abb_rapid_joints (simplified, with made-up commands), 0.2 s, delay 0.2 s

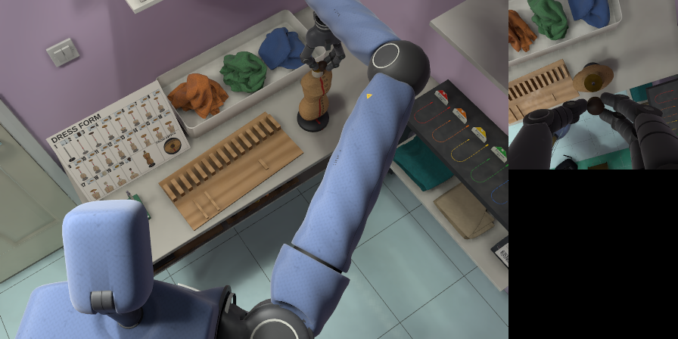R joints 108 21 -129 65 -66 28 -156, 985 -251 372, 1 -1 -100, 35 -94 1, 19, tips 0 -20 176, 15 21 177, -15 21 178. Torso joints 914. Base. Camera -58 -271 1668, 44 12 -89, 16 -99 -5
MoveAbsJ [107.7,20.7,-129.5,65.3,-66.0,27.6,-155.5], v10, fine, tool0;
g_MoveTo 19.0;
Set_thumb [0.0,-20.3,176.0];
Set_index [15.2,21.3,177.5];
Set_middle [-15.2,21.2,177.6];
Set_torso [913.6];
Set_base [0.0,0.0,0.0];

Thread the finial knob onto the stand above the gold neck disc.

MoveAbsJ [107.1,17.7,-130.3,62.5,-65.8,25.9,-155.0], v80, fine, tool0;
g_MoveTo 4.4;
Set_thumb [0.0,-8.3,171.7];
Set_index [15.2,12.2,174.1];
Set_middle [-15.2,12.0,174.3];
Set_base [0.0,-0.1,0.0];
